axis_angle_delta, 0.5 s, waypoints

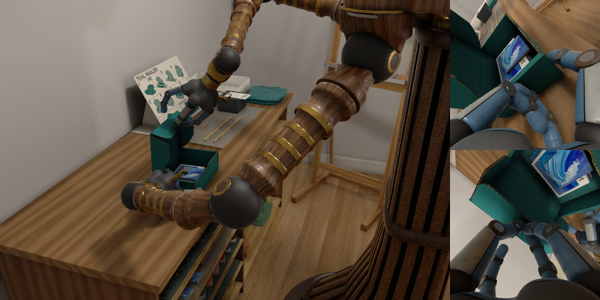R 684 19 238, 61 2 -80, -4 100 -1, 7, tips 0 -13 180, 8 1 178, -1 14 181, -65 0 179. L 644 127 44, -2 -91 -40, -100 1 1, 154, tips 0 66 181, -28 0 107, -1 -108 176, 16 0 138. Base. Camera 46 1281 803, 32 -84 -43, -94 -35 0

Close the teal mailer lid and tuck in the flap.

right position: -0.1 0.0 -0.9; rotation: -0.04 1.00 0.00 21.0; gripper: 0.0; thumb: 0.0 0.4 -0.2; index: 0.3 -0.1 0.1; middle: 0.6 -1.4 -0.7; ring: 0.0 0.0 0.0
left position: 0.0 0.0 0.0; rotation: -0.02 -0.97 -0.26 0.2; gripper: 13.9; thumb: 0.0 -1.1 -0.2; index: 0.2 0.0 0.7; middle: 0.1 1.8 0.5; ring: 0.7 0.0 -1.3
base: 0.0 0.0 0.0
